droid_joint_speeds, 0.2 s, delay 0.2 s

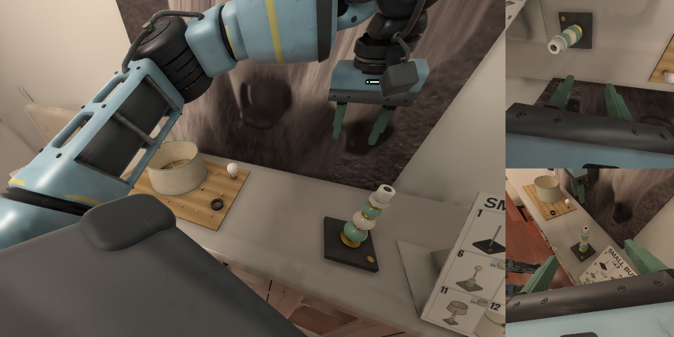R joints 99 59 -18 107 -63 95 -26, 406 -277 467, 36 75 -56, 93 -22 31, 110. L joints 134 20 -84 86 -76 98 -105, 501 59 340, 18 -7 -98, -11 99 -9, 52. Torso joints 459. Base. Head 35 41. Camera 150 49 504, 62 44 -65, 58 -82 0

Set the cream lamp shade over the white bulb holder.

[0.01, 0.00, 0.00, 0.00, 0.00, 0.00, 0.01, 0.00, 0.22, 0.43, -0.25, 0.42, -0.08, -0.11, 1.26, 0.53, -0.001, 0.000, 0.000, 0.00, 0.00, 0.00]
